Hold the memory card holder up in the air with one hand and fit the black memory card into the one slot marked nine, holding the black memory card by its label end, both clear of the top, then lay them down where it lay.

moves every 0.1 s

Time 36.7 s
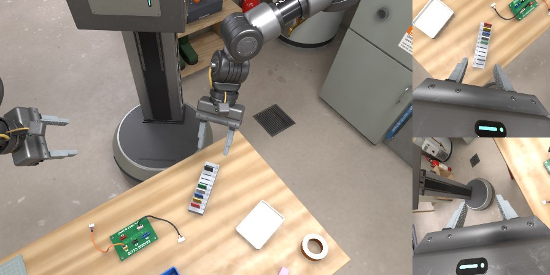C555 R419653356544575549533537413066e374590397 L502676362484585450405500532058e567593416

done
